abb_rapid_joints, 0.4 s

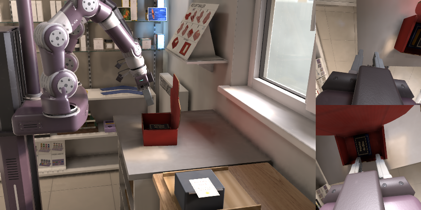R joints -28 -5 42 102 -24 26 55, 408 -46 178, 33 -3 -95, -11 -99 -1, 40. L joints 9 15 9 123 7 23 -23, 409 236 161, 17 -2 -98, -13 -99 0, 30. Torso joints 686. Base. Camera 177 -1361 598, 19 93 -31, 98 -20 1
T_ROB_R: MoveAbsJ [-28.4,-4.8,41.9,102.3,-23.7,26.4,54.8], vmax, fine, tool0;
T_ROB_R: g_MoveTo 40.3;
T_ROB_L: MoveAbsJ [9.4,15.5,9.0,123.3,7.3,22.7,-23.1], vmax, fine, tool0;
T_ROB_L: g_MoveTo 29.5;
Set_torso [685.7];
Set_base [0.0,0.0,0.0];

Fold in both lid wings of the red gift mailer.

T_ROB_R: MoveAbsJ [-28.8,-7.9,38.0,107.7,-26.2,27.2,57.0], vmax, fine, tool0;
T_ROB_L: MoveAbsJ [9.3,14.6,10.6,122.4,7.1,22.8,-22.8], vmax, fine, tool0;
Set_base [0.0,-0.1,0.0];
